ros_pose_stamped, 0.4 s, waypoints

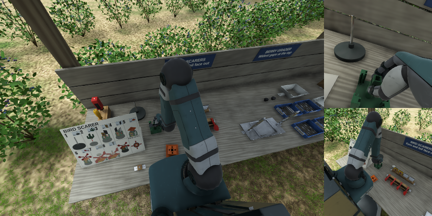R 453 136 82, 8 38 -92, 98 -22 0, 18, tips 15 28 124, 22 59 126, 4 61 125. Base. Camera 13 160 852, 59 -11 -80, -17 -98 0
pose: {position: {x: 0.4532, y: 0.1363, z: 0.0816}, orientation: {x: -0.766, y: -0.611, z: -0.154, w: 0.126}}
gripper: {position: 0.0175}
thumb: {thumb_x: 0.0151, thumb_y: 0.0277, thumb_z: 0.1242}
index: {index_x: 0.0218, index_y: 0.0593, index_z: 0.1255}
middle: {middle_x: 0.0044, middle_y: 0.0611, middle_z: 0.1252}
base: {forward: 0.0000, left: 0.0000, turn_left: 0.000}

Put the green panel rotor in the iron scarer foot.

pose: {position: {x: 0.4592, y: 0.1387, z: 0.1162}, orientation: {x: -0.763, y: -0.615, z: -0.157, w: 0.123}}
gripper: {position: 0.0025}
thumb: {thumb_x: 0.0170, thumb_y: 0.0426, thumb_z: 0.1202}
index: {index_x: 0.0207, index_y: 0.0481, index_z: 0.1217}
middle: {middle_x: 0.0045, middle_y: 0.0561, middle_z: 0.1233}
